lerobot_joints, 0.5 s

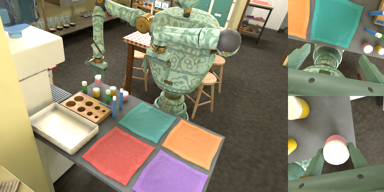R joints 5 103 -43 126 84 -52 54, 272 -447 66, 1 0 -100, -1 -100 0, 53. L joints 122 11 -98 113 -98 94 -109, 348 -14 296, 0 0 -100, 0 -100 0, 110. Torso joints 296. Base. Camera 1211 352 816, -73 -35 -58, -50 86 11
{"right_j1.pos": 5.0, "right_j2.pos": 103.0, "right_j3.pos": -42.8, "right_j4.pos": 126.1, "right_j5.pos": 83.7, "right_j6.pos": -52.3, "right_j7.pos": 54.1, "right_grip.pos": 48, "left_j1.pos": 121.9, "left_j2.pos": 10.8, "left_j3.pos": -97.9, "left_j4.pos": 113.2, "left_j5.pos": -98.4, "left_j6.pos": 93.8, "left_j7.pos": -109.3, "left_grip.pos": 100, "t1.pos": 296.2, "forward.pos": 0.0, "left.pos": 0.0, "turn_left.pos": 0.0}

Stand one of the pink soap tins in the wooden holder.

{"right_j1.pos": 9.2, "right_j2.pos": 113.1, "right_j3.pos": -35.3, "right_j4.pos": 129.2, "right_j5.pos": 102.4, "right_j6.pos": -56.8, "right_j7.pos": 47.9, "right_grip.pos": 45, "left_j1.pos": 121.9, "left_j2.pos": 10.7, "left_j3.pos": -97.9, "left_j4.pos": 113.1, "left_j5.pos": -98.3, "left_j6.pos": 93.8, "left_j7.pos": -109.3, "left_grip.pos": 100, "t1.pos": 296.0, "forward.pos": 0.0, "left.pos": 0.0, "turn_left.pos": 0.0}
